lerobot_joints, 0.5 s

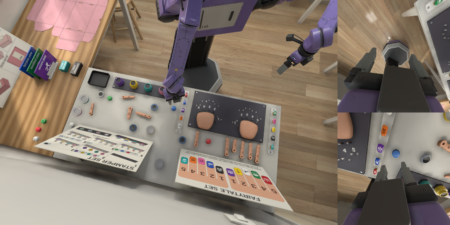R joints 151 -17 -13 116 -157 47 127, 457 -269 73, 3 2 -100, 16 -99 -2, 41. L joints 155 72 37 124 74 108 -148, 400 308 165, 0 0 -100, 40 -92 0, 94. Torso joints 649. Base. Camera 793 -324 984, -29 2 -96, 14 99 -3
{"right_j1.pos": 150.8, "right_j2.pos": -16.8, "right_j3.pos": -13.3, "right_j4.pos": 116.4, "right_j5.pos": -156.9, "right_j6.pos": 47.5, "right_j7.pos": 126.9, "right_grip.pos": 44, "left_j1.pos": 154.6, "left_j2.pos": 72.2, "left_j3.pos": 36.5, "left_j4.pos": 124.0, "left_j5.pos": 74.3, "left_j6.pos": 108.3, "left_j7.pos": -148.1, "left_grip.pos": 100, "t1.pos": 649.2, "forward.pos": 0.0, "left.pos": 0.0, "turn_left.pos": 0.0}

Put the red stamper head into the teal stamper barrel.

{"right_j1.pos": 135.9, "right_j2.pos": -17.0, "right_j3.pos": -9.0, "right_j4.pos": 88.4, "right_j5.pos": -164.4, "right_j6.pos": 53.8, "right_j7.pos": 131.5, "right_grip.pos": 44, "left_j1.pos": 154.5, "left_j2.pos": 72.2, "left_j3.pos": 36.5, "left_j4.pos": 123.9, "left_j5.pos": 74.3, "left_j6.pos": 108.3, "left_j7.pos": -148.1, "left_grip.pos": 100, "t1.pos": 649.7, "forward.pos": 0.0, "left.pos": 0.0, "turn_left.pos": 0.0}
